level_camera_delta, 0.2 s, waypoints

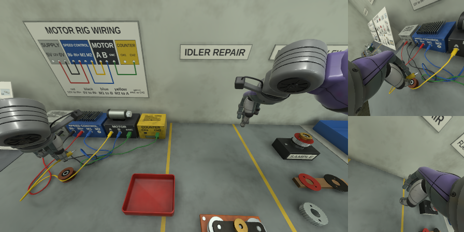R 239 252 322, 0 100 0, 33 0 94, 26, tips 15 26 124, 23 67 125, 6 67 125, -10 40 66. L -365 332 230, 0 100 0, 88 0 -47, 7, tips 15 -34 124, 24 -56 125, 6 -54 125, -10 -42 56. Base. Camera 445, 0 59 80, 100 0 0

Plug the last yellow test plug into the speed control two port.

R500500500500500500499t500500500i500500500m500501500r500500500 L499501510500488500493t501489496i499505498m499505498r500501500 B500500500
